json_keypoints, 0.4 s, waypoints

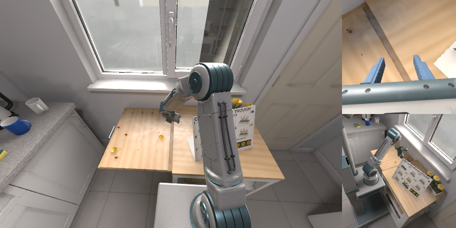R 578 161 119, 41 -19 -89, -43 -90 0, 57. Base. Head 3 46. Camera 4 154 770, 70 3 -72, 5 -100 0
{"arm": {"points": [528.3, 183.8, 226.2, 594.4, 195.8, 119.5, 561.3, 125.7, 119.3]}, "base": [0.0, 0.0, 0.000], "head": [0.049, 0.798]}

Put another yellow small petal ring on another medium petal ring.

{"arm": {"points": [472.6, 274.2, 169.0, 546.0, 276.9, 66.5, 507.8, 209.6, 66.6]}, "head": [0.053, 0.799]}
